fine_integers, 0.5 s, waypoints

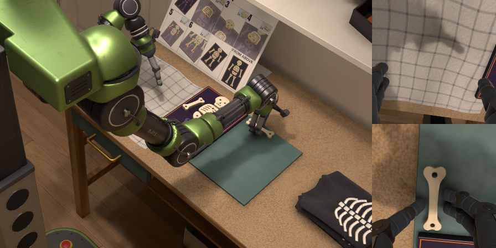R 711 -248 825, 0 0 -100, -98 -21 0, 25, tips 0 -21 145, 12 20 147, -12 20 147. L 540 139 913, -1 0 -100, 9 -100 0, 126, tips 0 75 145, 12 -74 147, -12 -74 147. Base. Camera -484 -903 2248, 53 43 -73, 69 -72 7
71054,-24816,82492,-24380,19797,-33,2450,0,-2125,14513,1151,2038,14667,-1151,2033,14667,54017,13903,91301,31385,1342,-86,12610,0,7518,14543,1152,-7408,14653,-1151,-7408,14653,0,0,0

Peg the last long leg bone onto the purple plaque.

71062,-24817,82481,-24380,19796,-37,968,0,-1402,14512,1151,1144,14670,-1152,1149,14670,54018,13925,91292,31388,1342,-91,12610,0,7519,14542,1152,-7410,14652,-1151,-7410,14652,-1,5,1
